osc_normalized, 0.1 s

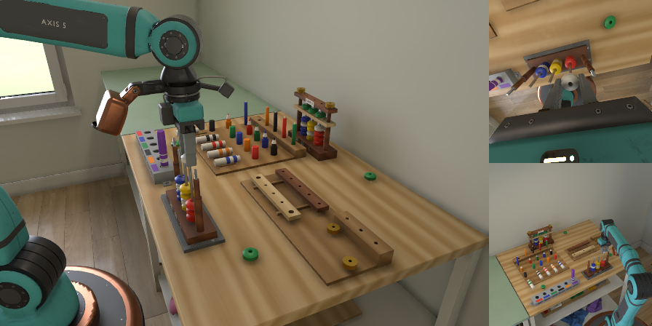R 406 -223 941, 0 0 -100, -19 -98 0, 31. Base. Camera 134 -838 1258, 49 74 -45, 83 -56 -1

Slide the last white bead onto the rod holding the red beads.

[-0.002, 0.000, -0.016, 0.000, 0.000, 0.000, 0.62, 0.000, 0.000, 0.000]
